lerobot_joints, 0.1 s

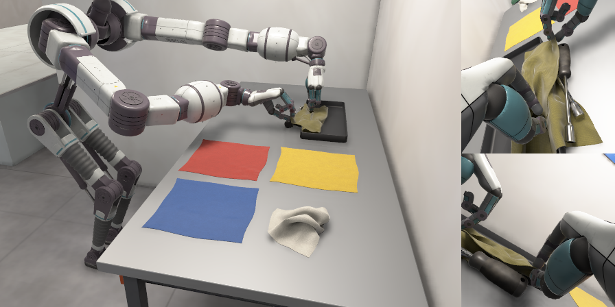R joints 95 33 -82 98 -13 -65 89, 926 -49 917, 69 -1 -72, 72 -2 69, 0, tips 23 48 149, 25 68 151, 9 55 86. L joints 113 5 -60 6 97 -79 -82, 1003 136 901, 0 0 -100, -22 98 0, 0, tips 22 -46 151, 24 -72 153, 9 -54 90. Torso joints 402. Base. Camera 1040 -1446 1435, -22 87 -44, 97 24 0
{"right_j1.pos": 94.9, "right_j2.pos": 33.2, "right_j3.pos": -81.5, "right_j4.pos": 97.7, "right_j5.pos": -12.5, "right_j6.pos": -64.5, "right_j7.pos": 88.7, "right_grip.pos": 0, "right_thumb_x.pos": 22.5, "right_thumb_y.pos": 47.7, "right_thumb_z.pos": 149.5, "right_index_x.pos": 25.2, "right_index_y.pos": 68.1, "right_index_z.pos": 150.9, "right_middle_x.pos": 8.8, "right_middle_y.pos": 54.6, "right_middle_z.pos": 86.1, "left_j1.pos": 113.5, "left_j2.pos": 5.2, "left_j3.pos": -60.4, "left_j4.pos": 6.0, "left_j5.pos": 97.4, "left_j6.pos": -79.4, "left_j7.pos": -82.0, "left_grip.pos": 0, "left_thumb_x.pos": 22.2, "left_thumb_y.pos": -46.3, "left_thumb_z.pos": 151.1, "left_index_x.pos": 24.5, "left_index_y.pos": -71.6, "left_index_z.pos": 152.5, "left_middle_x.pos": 8.8, "left_middle_y.pos": -53.8, "left_middle_z.pos": 89.5, "t1.pos": 401.8, "forward.pos": 0.0, "left.pos": 0.0, "turn_left.pos": 0.0}

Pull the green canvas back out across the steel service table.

{"right_j1.pos": 95.8, "right_j2.pos": 33.2, "right_j3.pos": -81.2, "right_j4.pos": 97.7, "right_j5.pos": -8.1, "right_j6.pos": -64.7, "right_j7.pos": 86.3, "right_grip.pos": 0, "right_thumb_x.pos": 22.5, "right_thumb_y.pos": 49.7, "right_thumb_z.pos": 149.5, "right_index_x.pos": 25.1, "right_index_y.pos": 66.1, "right_index_z.pos": 150.9, "right_middle_x.pos": 8.8, "right_middle_y.pos": 54.6, "right_middle_z.pos": 82.1, "left_j1.pos": 113.4, "left_j2.pos": 5.3, "left_j3.pos": -60.4, "left_j4.pos": 6.3, "left_j5.pos": 97.4, "left_j6.pos": -79.4, "left_j7.pos": -81.9, "left_grip.pos": 6, "left_thumb_x.pos": 21.3, "left_thumb_y.pos": -38.2, "left_thumb_z.pos": 153.8, "left_index_x.pos": 23.6, "left_index_y.pos": -77.9, "left_index_z.pos": 155.0, "left_middle_x.pos": 8.8, "left_middle_y.pos": -53.9, "left_middle_z.pos": 93.2, "t1.pos": 401.9, "forward.pos": 0.0, "left.pos": 0.0, "turn_left.pos": 0.0}
